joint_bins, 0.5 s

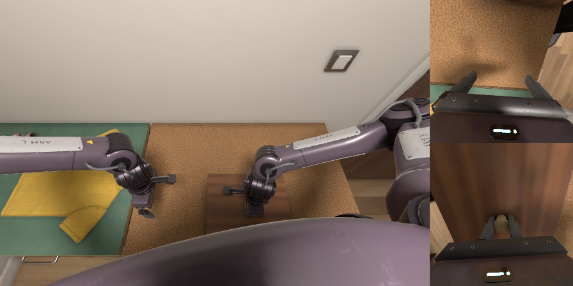R joints 64 49 -115 115 -54 -33 72, 281 -182 80, 0 1 -100, 97 -23 0, 29. L joints 89 33 -126 109 -55 -13 60, 371 139 137, 0 0 -100, -97 23 0, 110. Torso joints 882. Base. Camera 123 -17 799, 53 -12 -84, -23 -97 0

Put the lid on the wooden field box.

125 127 127 123 133 128 123 0 128 128 128 127 128 129 128 255 128 128 128 128
